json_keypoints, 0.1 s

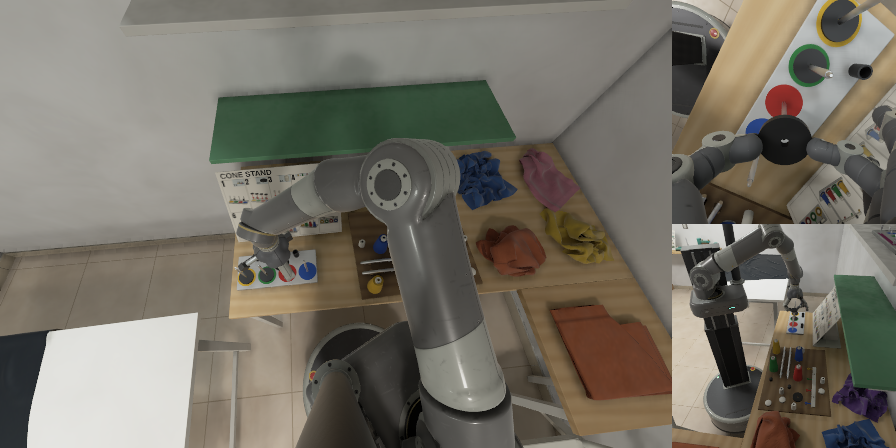R -50 528 150, -1 0 -100, -9 100 0, 41, tips 0 -32 159, 30 96 176, 0 31 160, -30 96 176. Base. Head 59 64. Camera -28 210 977, 23 37 -90, 86 -52 0
{"arm": {"points": [-49.4, 528.5, 269.6, -47.8, 498.0, 149.7, -52.9, 558.4, 149.6], "thumb": [0.0, -32.4, 159.0], "index": [30.3, 95.6, 175.6], "middle": [0.0, 31.5, 160.4], "ring": [-30.3, 95.7, 176.0]}, "base": [0.0, 0.0, 0.000], "head": [1.028, 1.118]}

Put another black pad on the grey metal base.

{"arm": {"points": [-49.4, 528.7, 257.4, -48.4, 505.6, 137.4, -52.3, 551.4, 137.4], "thumb": [0.0, -18.5, 152.9], "index": [30.3, 95.2, 175.8], "middle": [0.0, 10.5, 150.4], "ring": [-30.3, 95.3, 176.2]}, "head": [1.025, 1.118]}
